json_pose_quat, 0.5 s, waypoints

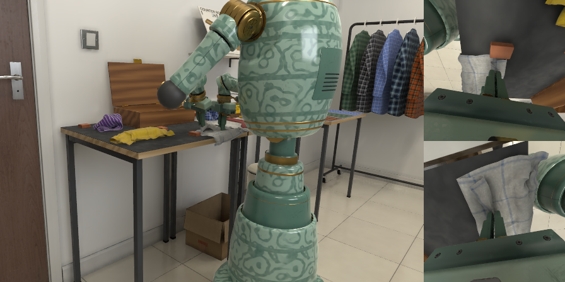R 358 -67 818, 5 1 -100, -100 -1 -5, 4. L 361 67 852, 13 -38 -92, 99 2 13, 2. Base. Camera -597 1108 1094, 64 -74 -22, -75 -66 4
{"right": {"position": [0.358, -0.067, 0.818], "rotation": [0.019, -0.710, 0.704, -0.014], "gripper": 0.004}, "left": {"position": [0.361, 0.067, 0.852], "rotation": [0.184, 0.695, 0.690, -0.087], "gripper": 0.002}, "base": [0.000, 0.000, 0.000]}

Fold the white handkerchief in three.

{"right": {"position": [0.363, -0.070, 0.843], "rotation": [0.019, -0.709, 0.704, -0.015], "gripper": 0.001}, "left": {"position": [0.368, 0.065, 0.859], "rotation": [0.151, 0.700, 0.693, -0.084], "gripper": 0.003}}
